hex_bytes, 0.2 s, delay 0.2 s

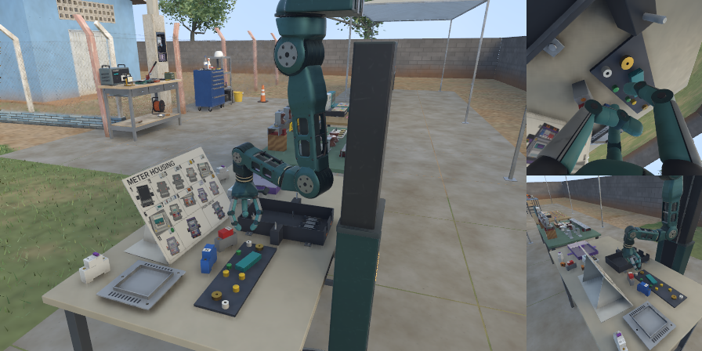R -61 567 1071, 3 88 -47, 9 -47 -88, 37, tips 0 29 106, 22 13 153, -22 13 152. Base. Camera 646, 0 34 94, 100 0 0

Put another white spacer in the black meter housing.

8147E981B81E87B6FFBF6800800800800800800800800800800800800
